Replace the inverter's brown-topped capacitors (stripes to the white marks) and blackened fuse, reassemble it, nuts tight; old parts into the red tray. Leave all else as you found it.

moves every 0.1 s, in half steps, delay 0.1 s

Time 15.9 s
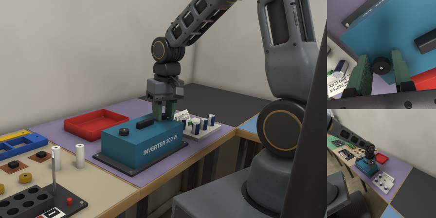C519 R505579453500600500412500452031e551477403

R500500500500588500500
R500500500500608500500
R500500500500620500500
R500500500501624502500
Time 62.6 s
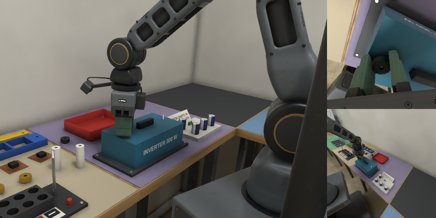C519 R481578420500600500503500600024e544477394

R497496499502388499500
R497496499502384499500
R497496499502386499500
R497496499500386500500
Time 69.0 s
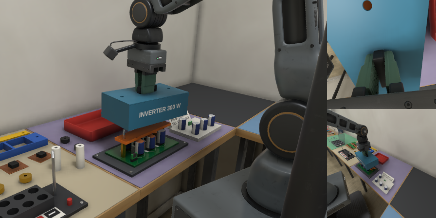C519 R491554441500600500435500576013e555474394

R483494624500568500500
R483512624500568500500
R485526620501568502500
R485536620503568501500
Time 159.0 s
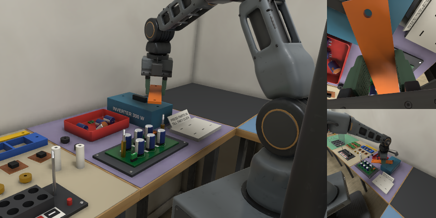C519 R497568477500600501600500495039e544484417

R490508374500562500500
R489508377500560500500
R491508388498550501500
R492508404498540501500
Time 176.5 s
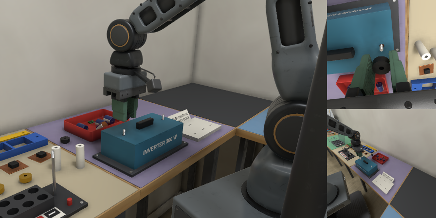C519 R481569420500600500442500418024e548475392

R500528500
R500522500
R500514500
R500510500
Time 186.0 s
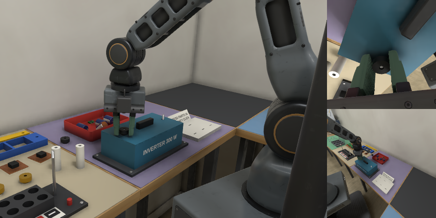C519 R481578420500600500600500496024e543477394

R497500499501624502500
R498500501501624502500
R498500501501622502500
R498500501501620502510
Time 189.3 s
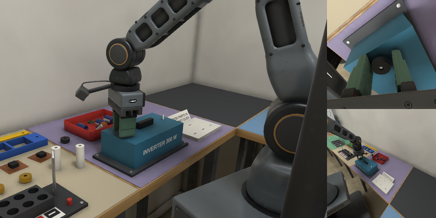C519 R481578420500600500442500582032e543477394

R500500500502378499500
R500500500499378498500
R500500500499376498500
R500500500500378500500
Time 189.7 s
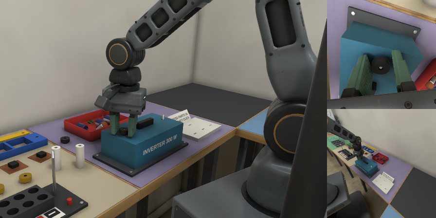C519 R481578420500600500400500506032e543477394

R500500500500380500482
R500500500500402500500
R500500500500430500500
R500500500500486500500
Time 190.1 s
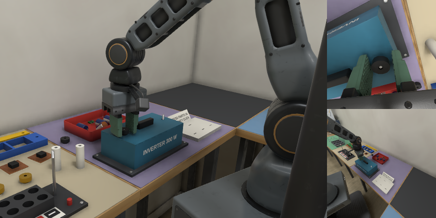C519 R481578420500600500428500431028e543477394

R498500501500540500500
R498500501501586502500
R497500499501612502500
R497500499500624500500
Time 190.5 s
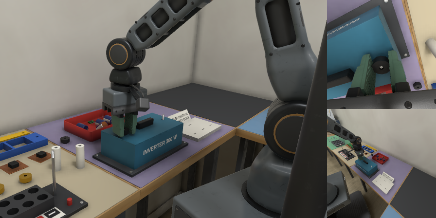C519 R481578420500600500417500444023e543477394

R497500499500624500500
R497500499501624502500
R497500499501624502500
R497500499501624502500
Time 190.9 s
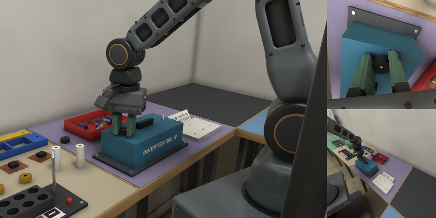C519 R481578420501600500404501529023e543477394

R497500499501624502500
R497500499501624502500
R497500499501626502500
R497500499501624502500
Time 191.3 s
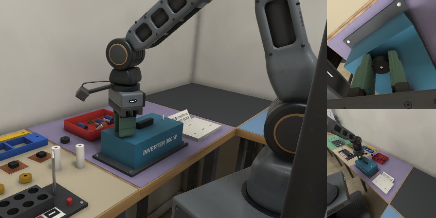C519 R481578420501600499462501593023e543477394

R497500499501624502500
R497500499501624502500
R497500499503624501500
R497500499501626502500
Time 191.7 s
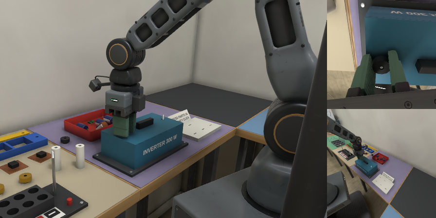C519 R481578420501600499538501593023e543477394

R497500499501624502500
R498500501501624502500
R498500501501626502500
R498500501501624502500
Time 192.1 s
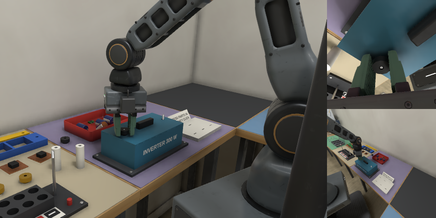C519 R481578420501600499598500518023e543477394

R498500501501624502500
R498500501503622501500
R498500501503624501500
R498500501501624502500
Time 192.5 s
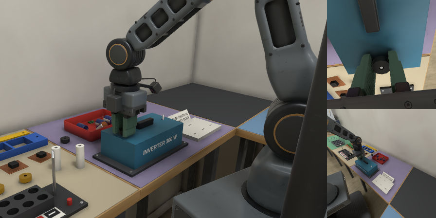C519 R481578420501600499576499434023e543477394

R498500501501620502510
R498500501501602502509
R498500501503576501500
R498500501503542501500
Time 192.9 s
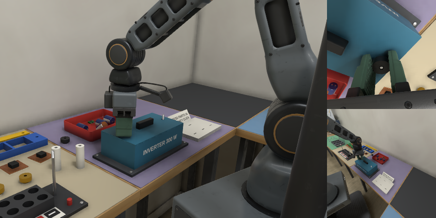C519 R481578420500600499503499400023e543477394

R500500500501516502500
hold
hold
hold
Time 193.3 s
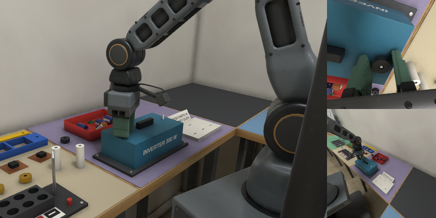C519 R481578420500600500483500401032e543477394

hold
R500500500500472500500
R500500500499442498500
R500500500501410497500
R500500500502390499500
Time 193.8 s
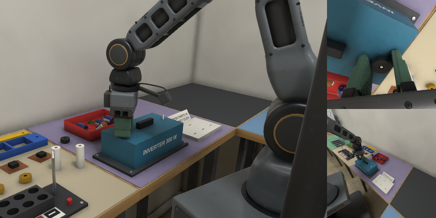C519 R481578420500600500503500400032e543477394

R500500500500382500500
R500500500500378500500
R500500500499376498500
R500500500499376498500
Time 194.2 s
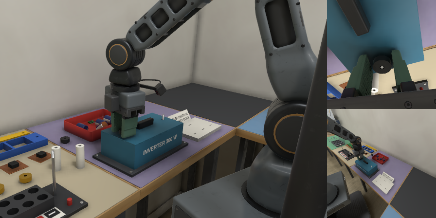C519 R481578420500600500568500427032e543477394

R500500500500378500500
R500500500500376500500
R500500500500378500500
R500500500500378500500
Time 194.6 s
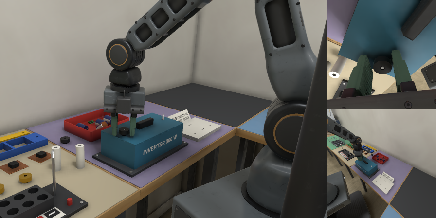C519 R481578420500600500598500519032e543477394

R500500500502378499500
R500498500502378499500
R500500500501378497500
R501500502499376498500
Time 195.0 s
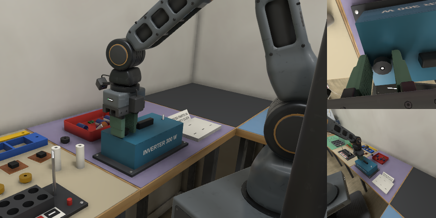C519 R480578420500600500548500588032e543477394

R500500500499378498500
R500500500500378500500
R500500500500378500500
R500500500500376500500
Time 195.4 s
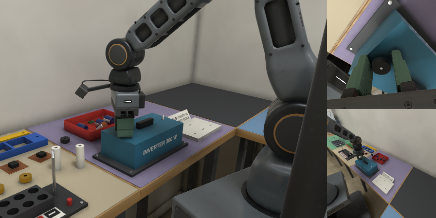C519 R480578420500600500462500593032e543477394

R500500500500378500500
R500500500502378499500
R500500500502376499500
R500500500500376500500
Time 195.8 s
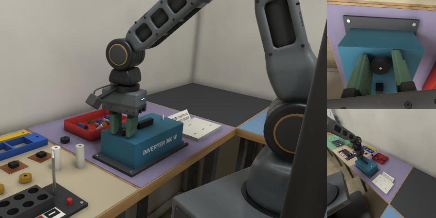C519 R481578420500600500404500529032e543477394

R500500500500378500500
R501500502500382500482
R500500500500398500500
R500500500500428500500
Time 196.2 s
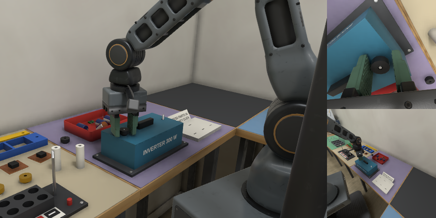C519 R480578420500600500417500444032e543477394

R502500499500486500500
R499500498500540500500
R499500498500584500500
R499500498500610500500
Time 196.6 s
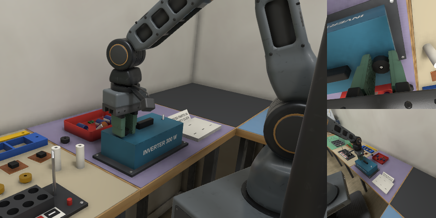C519 R481578420500600500428500431023e543477394

R499500498500622500500
R499500498500626500500
R499500498500626500500
R498500497498624501500
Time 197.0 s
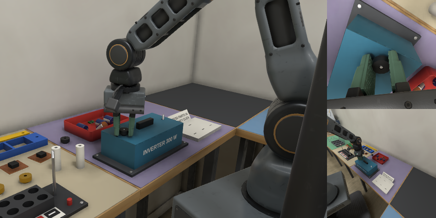C519 R481579420500600500400500507023e543477394

R496500498499626503500
R496500498501626502500
R496500498501624502500
R496500498499626503500
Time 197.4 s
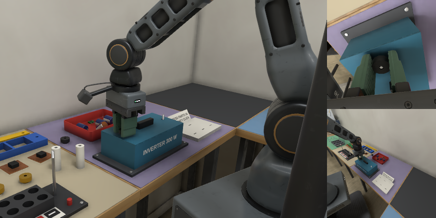C519 R481579420501600500442500582023e543477394

R496500500499626503500
R496500500501626502500
R496500500501624502500
R496500500501626502500
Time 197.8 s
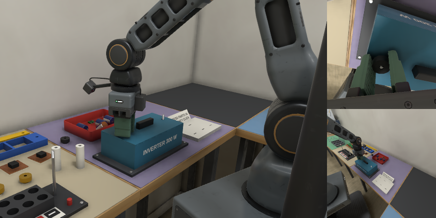C519 R481579420501600500516500599023e543477394

R496500500501626502500
R496500500502626503500
R497500502504626502500
R497500502501624502500
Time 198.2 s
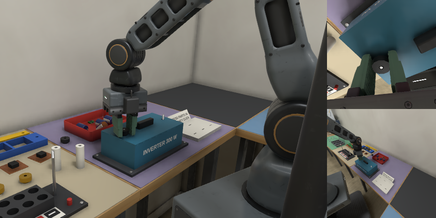C519 R481579420501600499592500539023e543477394

R497500502501624502500
R498500501501624502500
R498500501501624502500
R498500501501624502500
